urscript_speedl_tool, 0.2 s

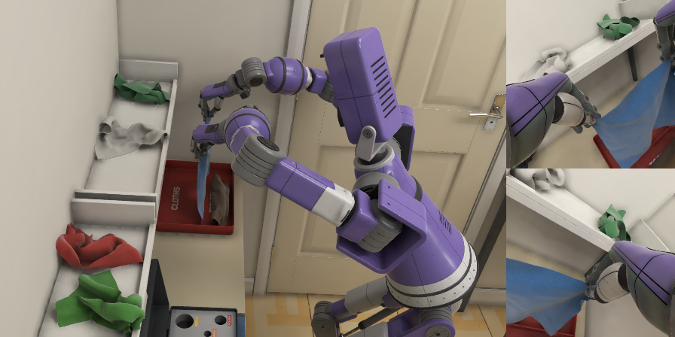R -51 1007 1627, -14 99 3, -97 -14 19, 0, tips 13 45 123, 21 50 126, 2 49 127, -13 46 122. L -48 1006 1434, -9 97 24, 96 14 -23, 0, tips 14 -50 123, 24 -52 126, 4 -50 126, -13 -47 122. Base. Camera 1305, 6 59 80, 100 -9 0

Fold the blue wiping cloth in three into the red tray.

speedl(in_tool([-0.008, 0.011, -0.004, -0.07, -0.04, -0.01]), a=5) # right
rq_move(255) # right
set_thumb([0.000, 0.000, 0.000]) # right
set_index([0.000, 0.000, 0.000]) # right
set_middle([0.000, 0.000, 0.000]) # right
set_ring([0.000, 0.000, 0.000]) # right
speedl(in_tool([0.005, -0.010, -0.014, 0.09, 0.00, 0.02]), a=5) # left
rq_move(255) # left
set_thumb([0.000, 0.000, 0.000]) # left
set_index([0.000, 0.000, 0.000]) # left
set_middle([0.000, 0.000, 0.000]) # left
set_ring([0.000, 0.000, 0.000]) # left
set_base([0.000, 0.000, 0.00])
